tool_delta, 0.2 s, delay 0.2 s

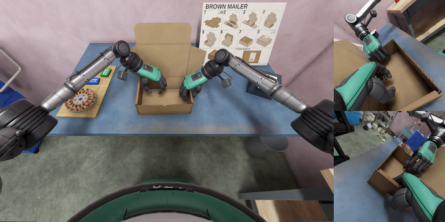R 108 488 400, 0 100 -1, -100 0 -10, 3, tips 16 43 121, 23 61 125, 4 61 124, -13 60 121, -27 59 109. L -60 456 414, -1 100 0, -100 -1 -3, 29, tips 16 -30 122, 20 -72 125, 4 -76 124, -13 -81 122, -27 -83 109. Base. Head 0 52. Camera 1334, 0 83 55, 100 0 0

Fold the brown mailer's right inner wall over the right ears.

R501500501500500500497t503526486i497479491m500492496r500498499l500499499 L517483440503499482511t498511502i501499500m500502501r500507500l500506500 B500500500
